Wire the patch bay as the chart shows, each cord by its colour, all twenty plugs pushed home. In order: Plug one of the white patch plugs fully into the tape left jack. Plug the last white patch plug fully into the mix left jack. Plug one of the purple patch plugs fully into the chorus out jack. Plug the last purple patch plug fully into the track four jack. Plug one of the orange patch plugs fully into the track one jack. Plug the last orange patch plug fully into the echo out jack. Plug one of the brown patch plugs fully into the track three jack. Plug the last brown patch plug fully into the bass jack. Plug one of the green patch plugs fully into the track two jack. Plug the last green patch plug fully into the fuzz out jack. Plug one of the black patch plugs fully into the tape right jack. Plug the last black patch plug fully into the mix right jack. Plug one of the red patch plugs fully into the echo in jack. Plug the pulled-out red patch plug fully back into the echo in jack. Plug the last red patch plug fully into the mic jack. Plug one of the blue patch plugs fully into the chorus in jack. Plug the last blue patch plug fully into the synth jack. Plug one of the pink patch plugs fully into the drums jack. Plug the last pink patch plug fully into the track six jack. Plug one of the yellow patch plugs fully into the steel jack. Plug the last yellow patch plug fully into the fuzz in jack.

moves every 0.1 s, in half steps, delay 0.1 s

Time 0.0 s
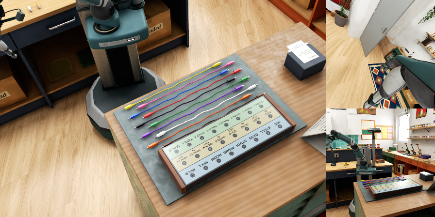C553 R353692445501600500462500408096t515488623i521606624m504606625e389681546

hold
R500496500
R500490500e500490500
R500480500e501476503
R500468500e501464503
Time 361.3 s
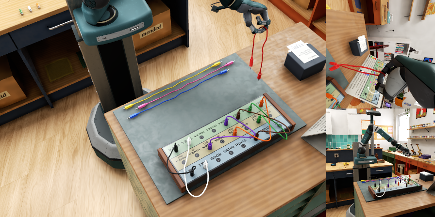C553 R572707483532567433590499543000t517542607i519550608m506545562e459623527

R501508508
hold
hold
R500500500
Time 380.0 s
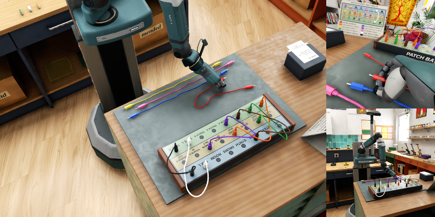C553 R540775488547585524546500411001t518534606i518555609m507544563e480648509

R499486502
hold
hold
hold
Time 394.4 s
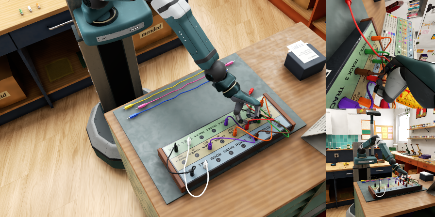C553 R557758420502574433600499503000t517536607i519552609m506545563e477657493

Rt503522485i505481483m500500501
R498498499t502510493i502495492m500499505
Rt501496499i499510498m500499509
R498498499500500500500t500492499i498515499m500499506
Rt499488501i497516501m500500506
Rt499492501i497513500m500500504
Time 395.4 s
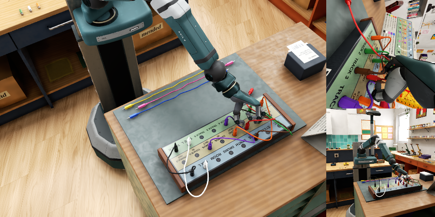C553 R557757419502574433600499503017t517526606i517573607m506543575e476657493

R499498502i500498500
R500496503i500497500m499501501
R499486509500498500500i500497500m499501500
R498474516
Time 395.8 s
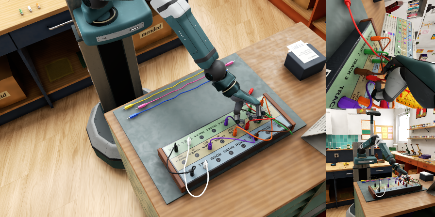C553 R557756420503574433600499503015t517527607i517570608m506544575e476656494

R498452523500496500500i500498500m500500499
R498436528
R484438533
R465460539i500499500
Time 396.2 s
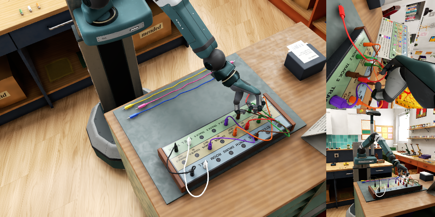C553 R556745426504574433600499505014t517527607i517568608m506544574e472646499

R443474550502500501500
R425476562
R412472573503502500500
R403470578
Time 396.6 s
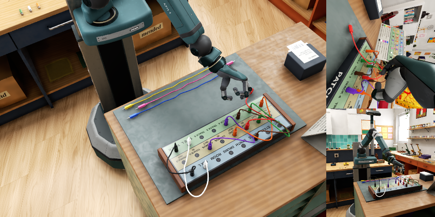C553 R541739439504575434600499505014t517527607i517568608m506544574e463633506

R427472583515506496500
R469474589532514493500
R530486575547524489500
R585498553555530488500
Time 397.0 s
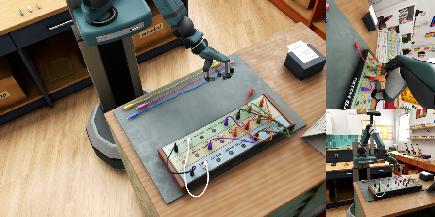C553 R534734457503586449600493495014t517527607i517568608m506544574e455624516

R618514537559536490500
R629522532556538493500
R617544529548536495500
R600570524541534494500
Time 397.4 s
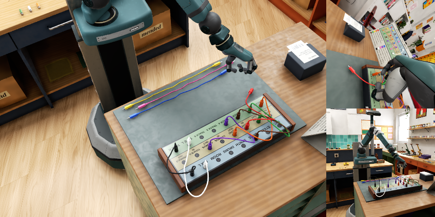C553 R561742466499599489593497463014t517527607i517568608m506544574e470635513

R569590517530526496500
R532594510514514498500
R507582505505506496500
R499562502502504497500
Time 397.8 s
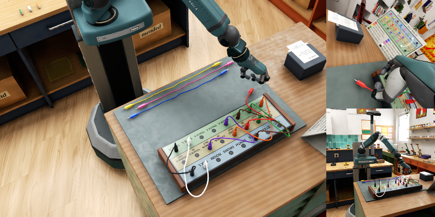C553 R568758468500600500589500454014t517527607i517568608m506544574e481648509

R500540500
hold
hold
hold
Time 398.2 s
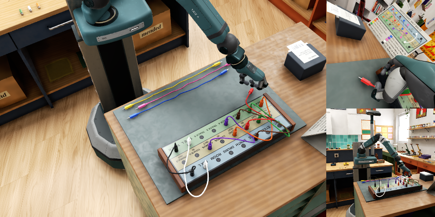C553 R568763468500600500588500453014t517527607i517568608m506544574e482651508

R500504500
R503528507499498502500
R505550513499496502500
R504556512
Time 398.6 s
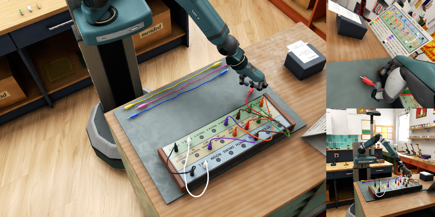C553 R568769469500600500589500455014t517527607i517568608m506544574e484655508

R503546507
R499534502
R500524500
R500514500
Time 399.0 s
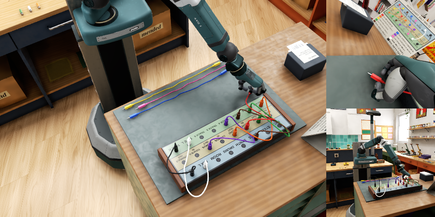C553 R568777470500600500589500455014t517527607i517568608m506544574e487660507

R500510500
hold
hold
hold
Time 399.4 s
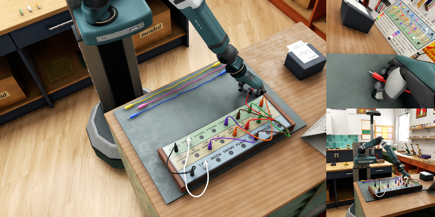C553 R568778470500600500589500455014t517527607i517568608m506544574e487661507

Rt501504500i501495500
hold
Ri500495500
Rt500502500i500495500
Rt500502500i501495500
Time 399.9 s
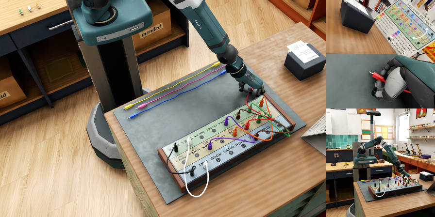C553 R568778470500600500589500455007t518531607i518563608m506544574e487661507

Rt500502500i501495500
Rt500503500i501495500
Rt500501500i500499500
Rt500502498i500496498m500500499
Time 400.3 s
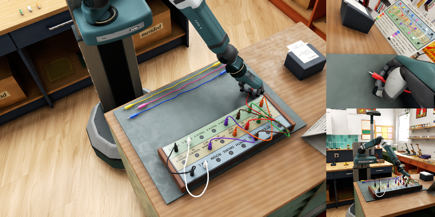C553 R568778470500600500589500455004t518532607i519559609m506544574e487661507

Rt501506496i501493495m500500497
Rt501510494i502490493
Rt501509495i502491495m500500497
Rt501510496i501491497m500500497
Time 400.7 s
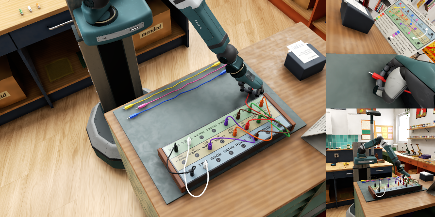C553 R568778470500600500589500455001t518534606i519556606m506544571e487661507

R499502502m500500497
Rt501510495m500500497
R500500500m500500497
R500496500
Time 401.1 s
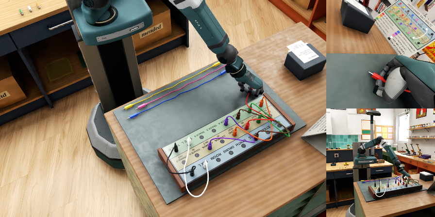C553 R568778470500600500589500455001t518534606i519556607m506544567e487661507

R500492500m500500497
R500484500
R500472500
R500474500m500501498
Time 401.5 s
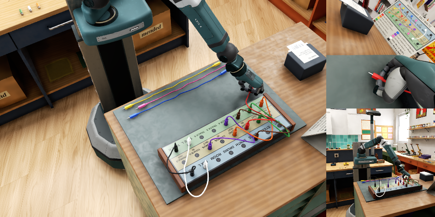C553 R568775470500600500589500455001t517534606i519556607m506544564e486659507

R500484500
hold
hold
hold
R499468502497496500500
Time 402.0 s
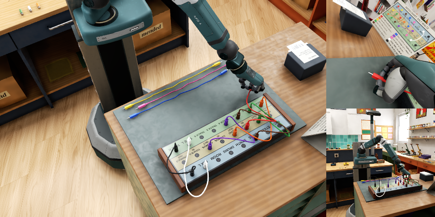C553 R568773470500600500589500455001t517534606i519556607m506545563e486657507

R499434502493492500500
R499398502491488499500
R494384501487486501500
R473376496476476500500
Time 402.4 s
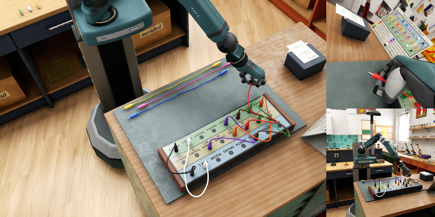C553 R568757470501600495592497461001t517534606i519556607m506545563e479645511

R445384491463466501500
R413412485450460501500
R393448478441456504500
R391478467434458507500
